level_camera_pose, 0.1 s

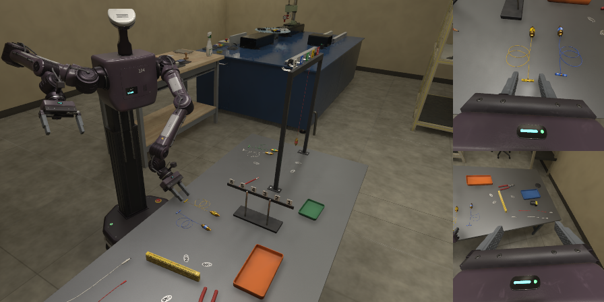R -580 514 1050, 42 61 -67, -67 -28 -69, 110. L -178 948 1244, 68 59 -42, -53 0 -85, 43. Base. Camera 979, 2 48 87, 100 -3 0
R355629512542561433433472431110 L456737561568559458447500415043 B500500500

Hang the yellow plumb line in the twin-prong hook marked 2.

L456739560568559457447500415043
